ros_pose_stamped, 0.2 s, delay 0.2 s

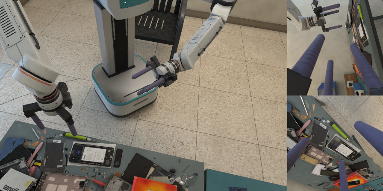R 573 -575 894, -1 -1 -100, -73 68 0, 116. L 602 -272 929, 10 -99 0, -3 0 -100, 70. Camera 988 -550 1513, -47 36 -80, 55 84 6
right_pose: {position: {x: 0.5734, y: -0.5752, z: 0.8939}, orientation: {x: 0.398, y: -0.917, z: 0.005, w: 0.007}}
right_gripper: {position: 0.1160}
left_pose: {position: {x: 0.6018, y: -0.2724, z: 0.9291}, orientation: {x: -0.045, y: 0.707, z: -0.706, w: 0.026}}
left_gripper: {position: 0.0699}

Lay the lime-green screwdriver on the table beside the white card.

finished: true
